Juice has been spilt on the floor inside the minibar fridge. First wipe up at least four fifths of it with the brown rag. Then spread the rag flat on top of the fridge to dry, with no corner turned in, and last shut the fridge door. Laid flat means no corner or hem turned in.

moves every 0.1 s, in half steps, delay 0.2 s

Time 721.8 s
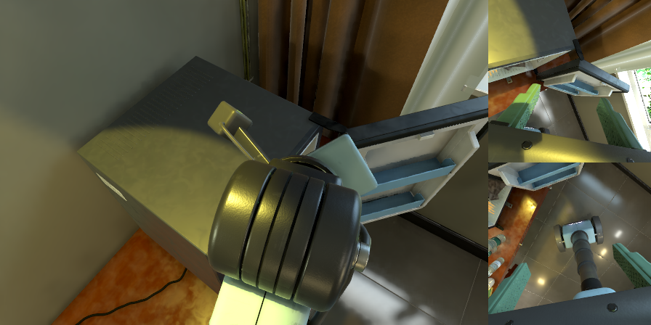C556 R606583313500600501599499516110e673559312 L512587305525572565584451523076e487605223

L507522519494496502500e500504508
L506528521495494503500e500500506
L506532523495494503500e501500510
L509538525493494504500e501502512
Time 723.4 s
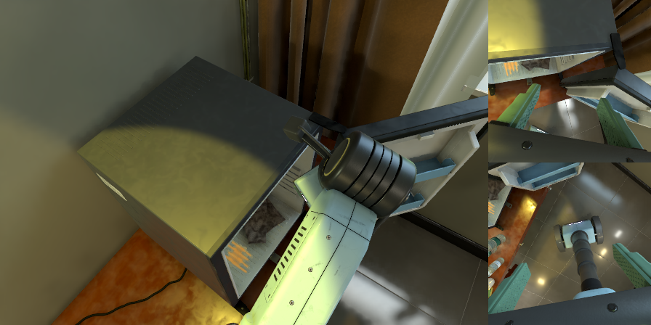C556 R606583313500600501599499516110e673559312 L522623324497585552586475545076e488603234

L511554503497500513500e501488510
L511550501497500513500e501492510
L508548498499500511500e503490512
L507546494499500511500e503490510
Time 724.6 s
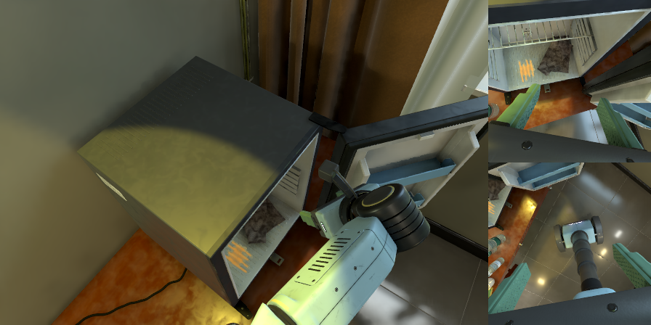C556 R606583313500600501599499516110e673559312 L526651322477584549589497546076e489597239

L498512494499500502500e498496501
L499508496e500498500
hold
hold
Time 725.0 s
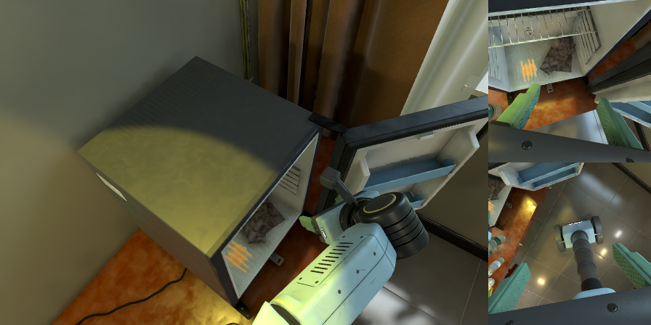C556 R606583313500600501599499516110e673559312 L526654321475584548589500546076e489596240

hold
R500502500 L499502498
R500510500e500512500 L499510498e500510500
R500522500e499524498 L502522499e500522500
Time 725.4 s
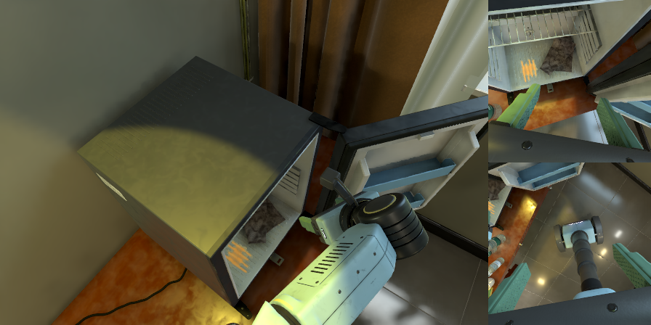C556 R606583313500600501599499516110e673559312 L526655321475584548589500546076e489596240

R500534500e499536498 L502534501e500536500
R500544500e500544500 L501544502e500544500
R500554500e501550504 L498554501e500548500
R500552500e503548503 L500552500e500546500
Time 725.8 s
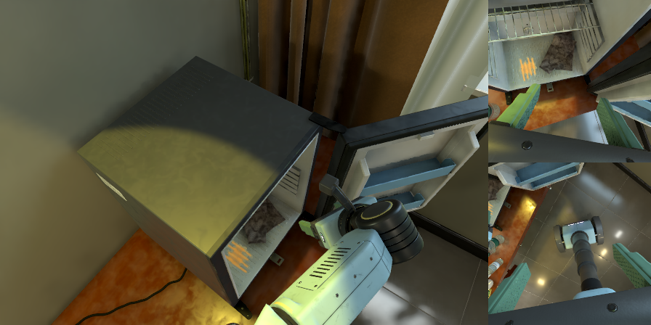C556 R606589313500600501599499516110e673564312 L526660321475584548589500546076e489600240

R500546500e501542502 L500546500e500542500
R500540500e500540500 L500542500e500540500
R500542500e500542500 L499542498e499540498
R500542500e500542500 L500542500e499542498
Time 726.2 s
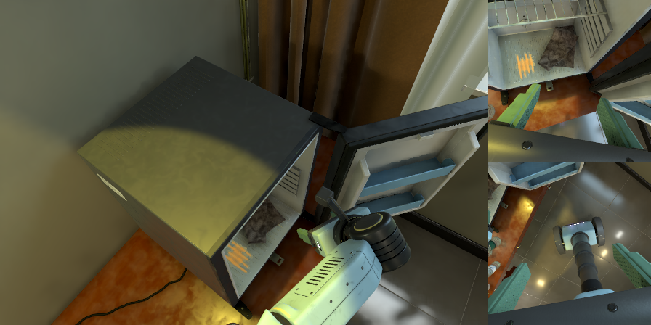C556 R606599313500600501599499516110e673574313 L526671321475584548589500546076e489610240

R500538500e499540498 L500538500e499540498
R500542500e500542500 L500542500e500542500
R500542500e500542500 L500542500e500542500
R500542500e500542500 L500542500e500542500
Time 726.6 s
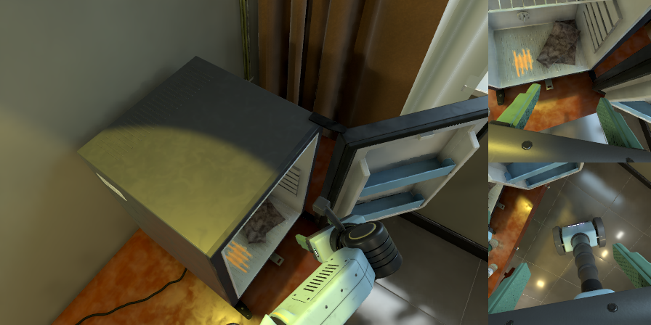C556 R606608313500600501599499516110e673583313 L526680321475584548589500546076e489619240

R500540500e500542500 L500542500e499542498
R500540500e500540500 L500540500e499542498
R500540500e500538500 L500538500e499540498
R500536500e499536498 L500536500e499536498
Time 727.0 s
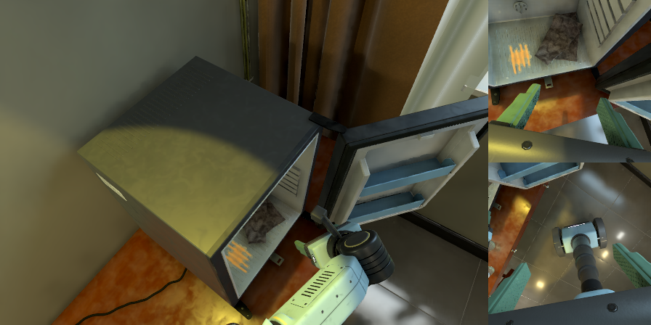C556 R606617313500600501599499516110e673592313 L526689321475584548589500546076e489628240

R500526500e497532495 L500526500e499534498
R500514500e497520497 L500514500e499522498
hold
hold
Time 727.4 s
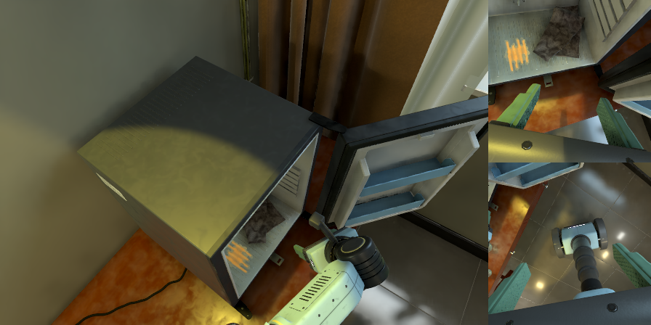C556 R606624314500600501599499517110e673600313 L526696320475584548589500546076e489636240

R500502500
hold
hold
L492512508502502501500
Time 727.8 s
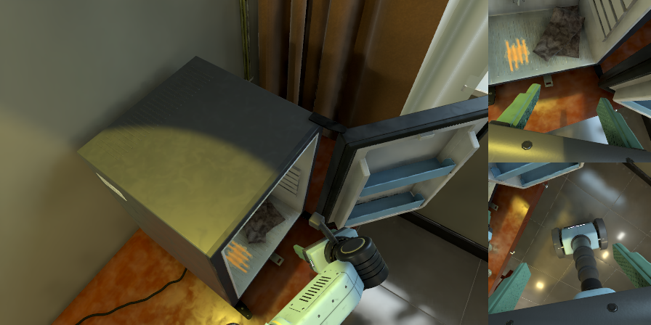C556 R606624313500600501599499516110e673600312 L526696321475584548589500546076e489637240

L479530522507502504500
L464552534510500506500
L452568546512500505500
R500500500 L446576554514502507500
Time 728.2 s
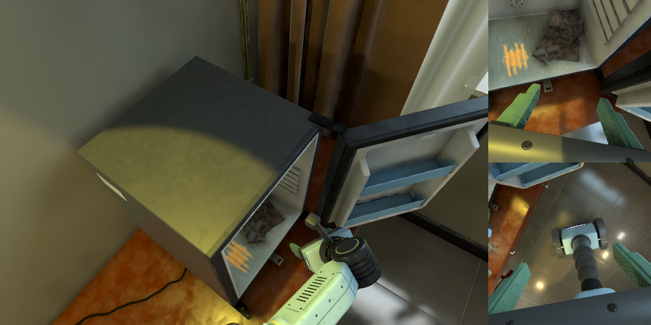C556 R606624313500600501599499516110e673600312 L523700324474582551589500545076e489638240

L444578556515502509500
L446576554515502509500e512528530
L448574553514502507500
L448566555514504507500
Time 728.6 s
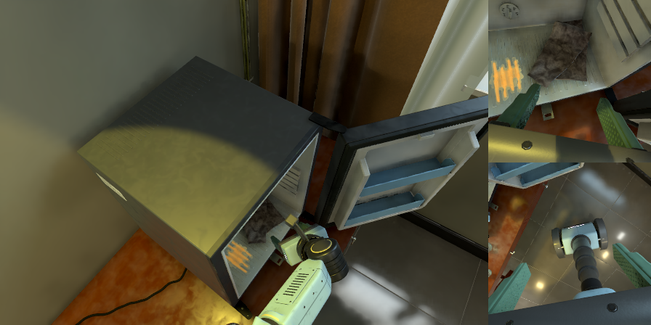C556 R606624313500600501599499516110e673600312 L512716335470575559589500545076e490644244

L451556556512504505500
L454540560507504504500
L457524563505504503500
L457514565502506501500e524508545
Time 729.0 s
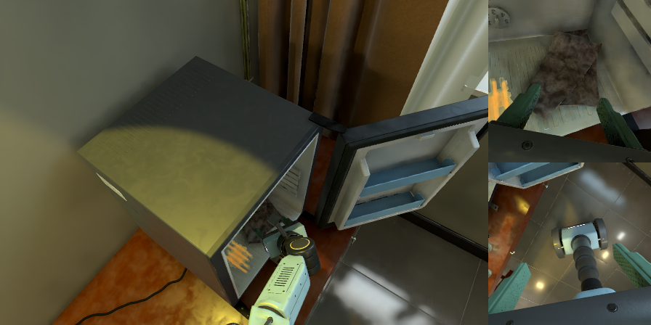C556 R606624313500600501599499516110e673600312 L501730347469569566590500543076e494651251

L459512565502506499500e528504551
L464508561502506499500
L471508547
L481502530501502502500
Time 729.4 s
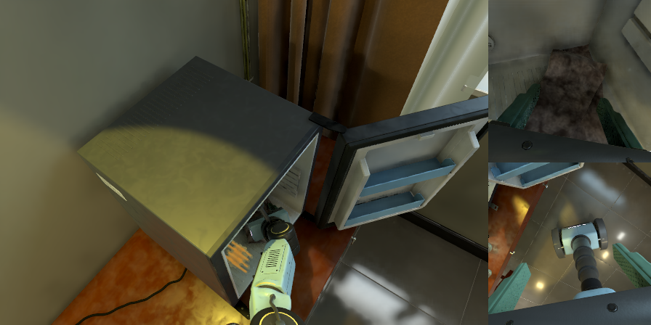C556 R606624313500600501599499516110e673600312 L492734361471567568592500539076e499653261

L493500514
hold
L500500500
hold
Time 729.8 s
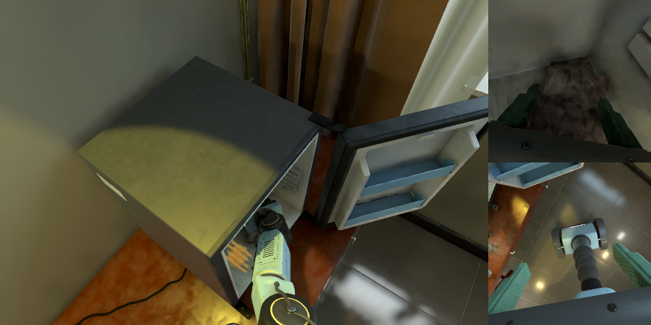C556 R606624313500600501599499516110e673600312 L489734366472567569593501537076e503655266

L501514498
L509534496
L509540496
L503530497
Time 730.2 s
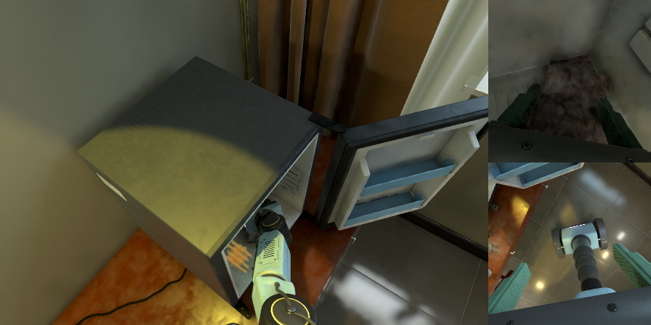C556 R606624313500600501599499516110e673600312 L489736366472567569593501537076e503656266

L500516500
hold
hold
hold
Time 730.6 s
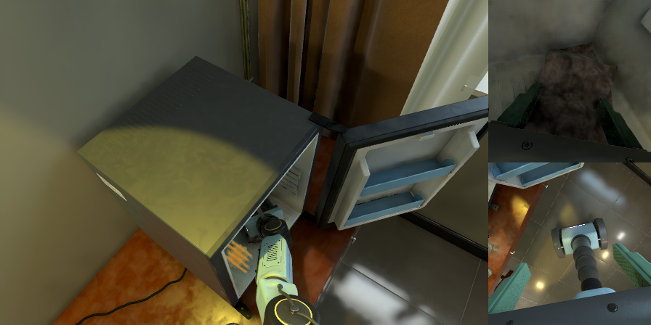C556 R606624313500600501599499516110e673600312 L490742365472567569593501538076e505660267

L500504500500500500490
L500504500500500500490
L500502500500500500490
L498502499500500500490
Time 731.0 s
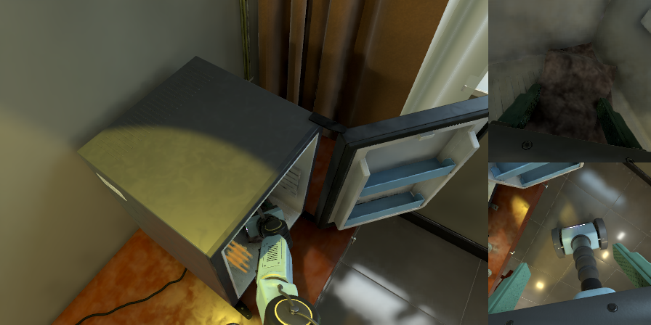C556 R606624313500600501599499516110e673600312 L490742366472566569593500537068e505661267

L498504499500500500490
L499504498498500501490
L499502498498500501490
L500502500500500500490
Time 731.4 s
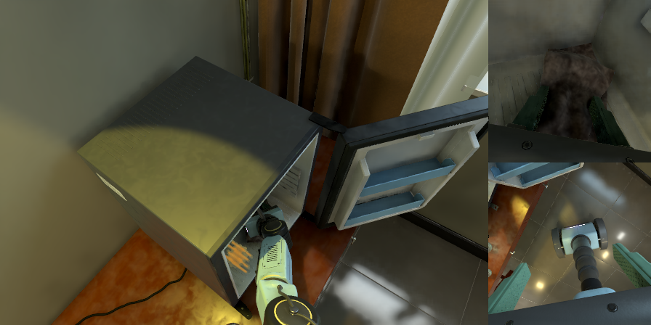C556 R606624313500600501599499516110e673600312 L490742365472566570593500537049e505661267

L500502500500500500490
L500502500500500500490
L500504500498500501490
L499504498498500501490
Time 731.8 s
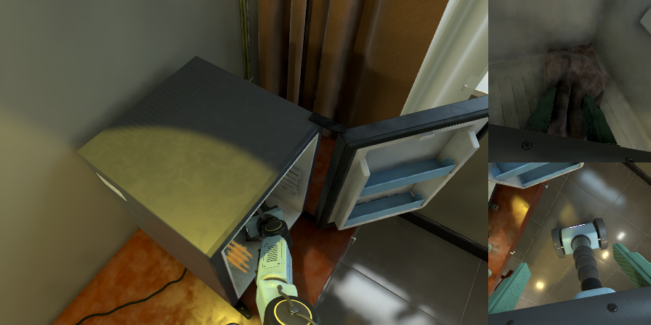C556 R606624313500600501599499516110e673600312 L490742365472566569593500537029e505661267

L499502498500500500490
L498502499499500498491
L500504500499500498491
L500504500498500501493
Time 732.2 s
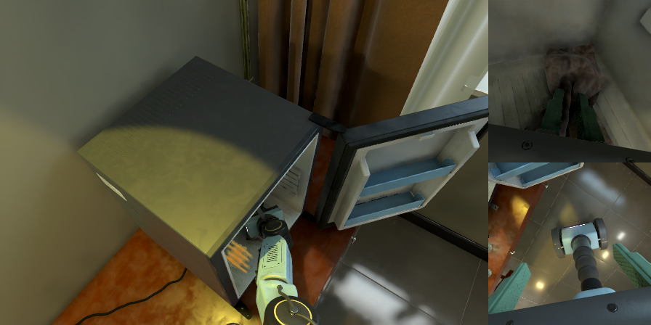C556 R606624313500600501599499516110e673600312 L490742365472566569593500537014e505661267

L500504500498500501493
L500504500500500500494
hold
hold
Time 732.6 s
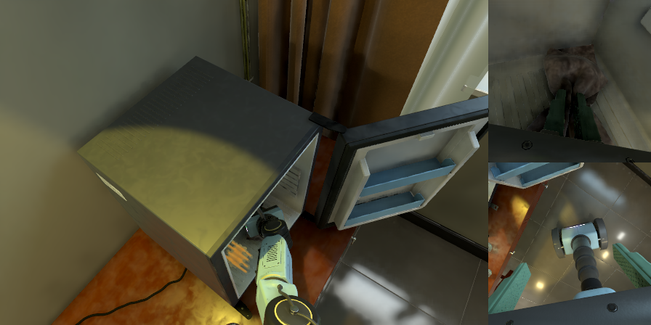C556 R606624313500600501599499516110e673600312 L490742366472566569593500537012e505661267

hold
hold
hold
hold
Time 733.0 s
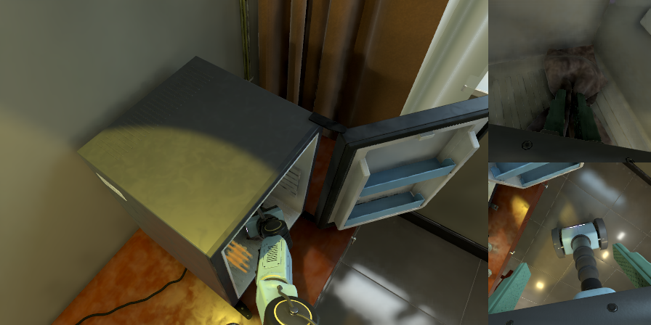C556 R606624313500600501599499516110e673600312 L490742366472566570593500537012e505661267

L499504496498498501500
L492506484498490501500
L482508472500480500500
L474510457499470498500
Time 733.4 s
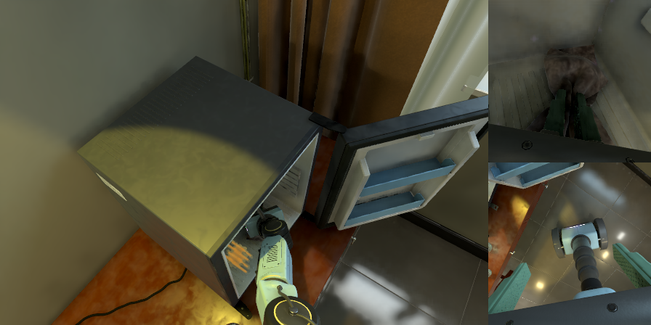C556 R606624313500600501599499516110e673600312 L490742365471566569593500538012e505661267

L465510447499464498500
L464510441498462501500
L462510442498460501500
L463510446498460501500
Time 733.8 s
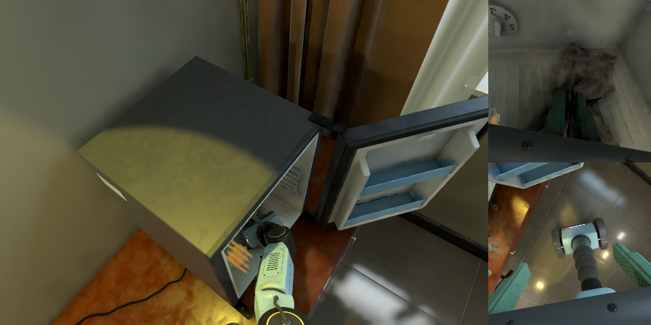C556 R606624313500600501599500516110e673600312 L484742356458566562582499557012e502662262

L461510446498458499500
L459510447498458499500
L459510445498458501500
L461510446498460501500
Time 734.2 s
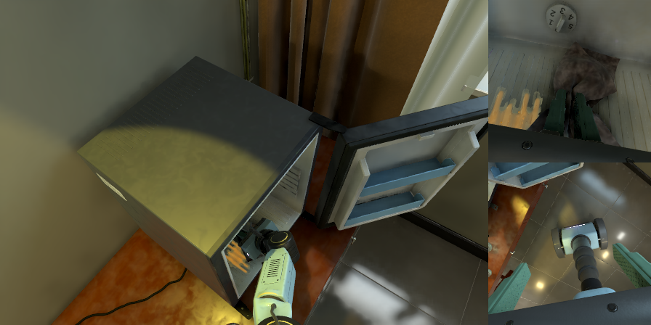C556 R606624313500600501599500516110e673600312 L477742346442566548564499577012e501663259

L463508446498460499500
L465508447498460499500
L474510447498464499500
L495510450498472499500
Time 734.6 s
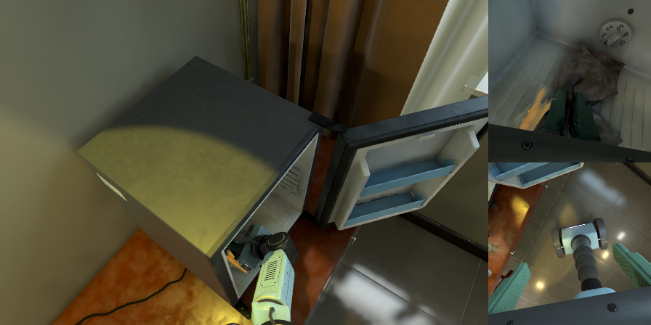C556 R606624313500600501599500516110e673600312 L470742336432566531541499591012e500663257

L516510450498482499500
L533508454498490499500
L545510457
L549510460
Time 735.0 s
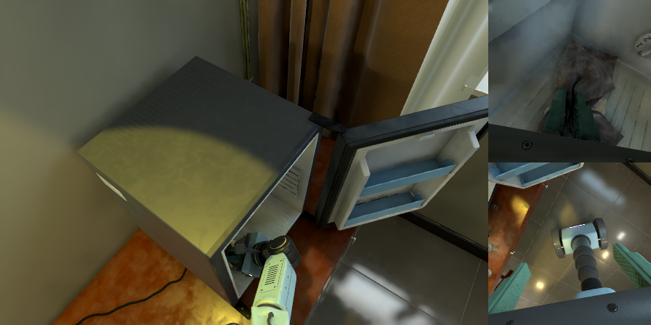C556 R606624313500600501599500516110e673600312 L470742326428566520526500597012e499664255

L550510468
L546510488
L542508512
L539508531
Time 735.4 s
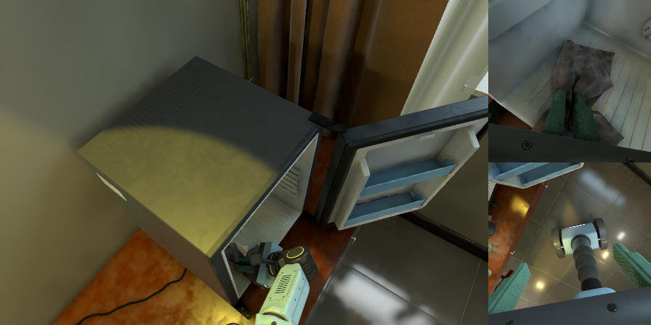C556 R606624313500600501599499516110e673600312 L480742320427566519525500597012e497664251

L528510544
L504508545
L480508542
L463508541
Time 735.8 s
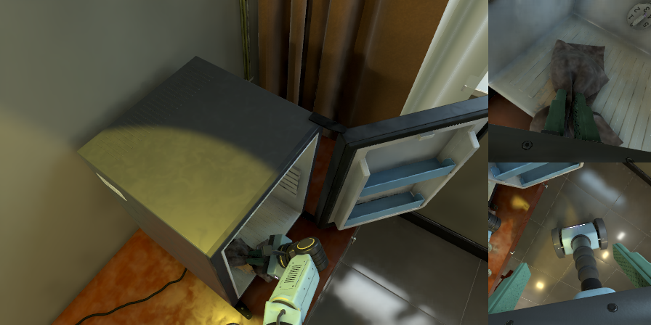C556 R606624313500600501599500516110e673600312 L486742326427566518525501597012e501666257

L454506539
L450506532
L452506521
L456506497
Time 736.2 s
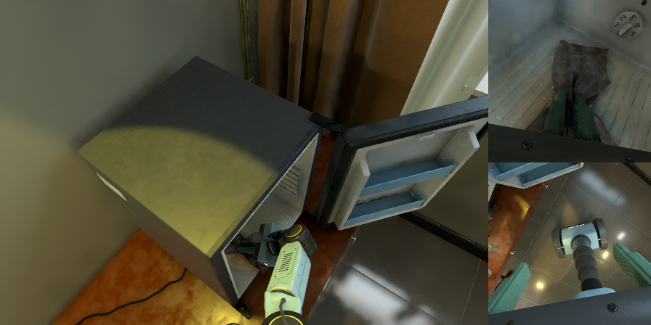C556 R606624313500600501599500516110e673600312 L478742335428567518525501597012e504667261

L464506474
L487506460500498500500
L512508458
L534508458
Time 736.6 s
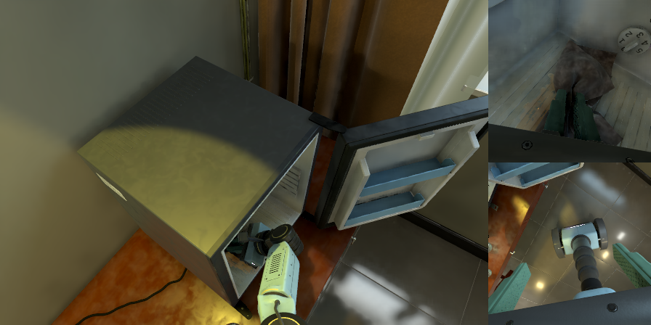C556 R606624313500600501599500516110e673600312 L471742333428566519525500597012e503666260

L545508459
L549508460
L545508467
L533510493
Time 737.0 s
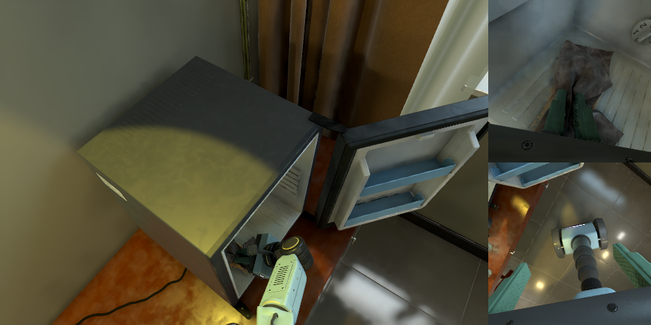C556 R606624313500600501599500516110e673600312 L478742325427566519525500597012e500665255

L517510518
L492508533
L467508540
L451508540
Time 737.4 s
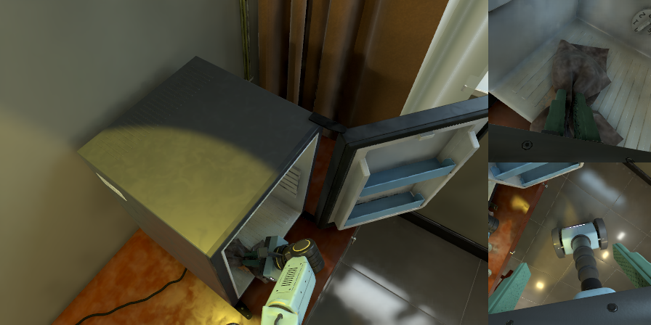C556 R606624313500600501599500516110e673600312 L483742325427566518525501597012e500666255

L451508534
L453508517
L456506499
L469508475
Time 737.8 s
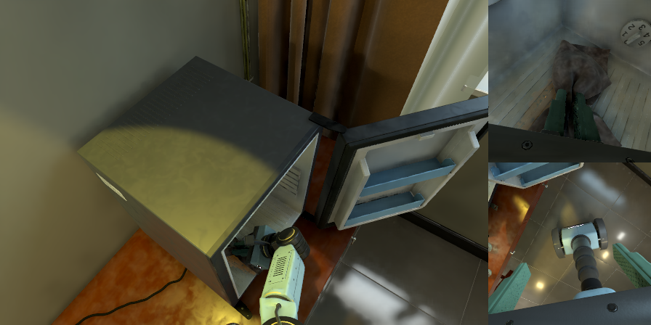C556 R606624313500600501599500516110e673600312 L474742333427566518525500597012e503667259

L487508460
L515508455
L536508455
L547508461
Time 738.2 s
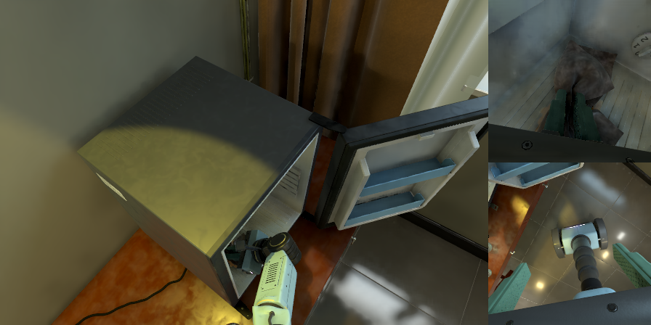C556 R606624313500600501599500516110e673600312 L470742328427566519525500597012e500666255

L549508464
L545510482
L540510502
L534508518
